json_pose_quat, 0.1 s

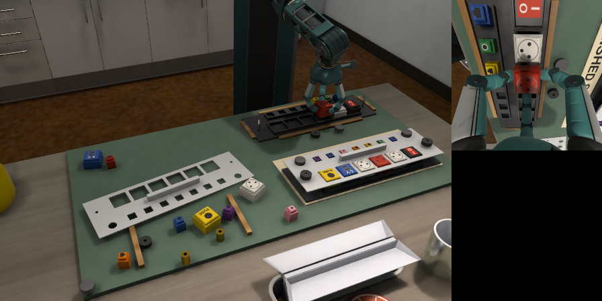R 248 273 814, -2 3 -100, 98 18 -1, 41, tips 0 -31 151, 28 16 152, -20 12 149. Base. Camera 1344 349 1457, -75 -27 -61, -33 94 -1
{"arm": {"position": [0.248, 0.273, 0.814], "rotation": [0.015, -0.640, -0.769, -0.006], "gripper": 0.041, "thumb": [0.000, -0.031, 0.151], "index": [0.028, 0.016, 0.152], "middle": [-0.020, 0.012, 0.149]}, "base": [0.000, 0.000, 0.000]}

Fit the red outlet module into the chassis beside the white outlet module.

{"arm": {"position": [0.249, 0.275, 0.808], "rotation": [0.014, -0.643, -0.766, 0.000], "gripper": 0.026, "thumb": [0.000, -0.007, 0.140], "index": [-0.002, -0.006, 0.133], "middle": [-0.001, 0.002, 0.139]}}
